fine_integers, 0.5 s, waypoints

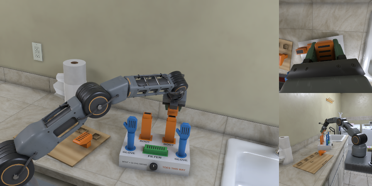R 632 -360 244, 56 12 -82, 22 -98 1, 43. Base. Camera -450 -578 809, 85 30 -42, 36 -93 6
63203,-36043,24446,-29235,-3291,-9151,4341,0,0,0

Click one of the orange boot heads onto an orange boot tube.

63390,-35971,23846,-29268,-3258,-9199,3106,5,0,2
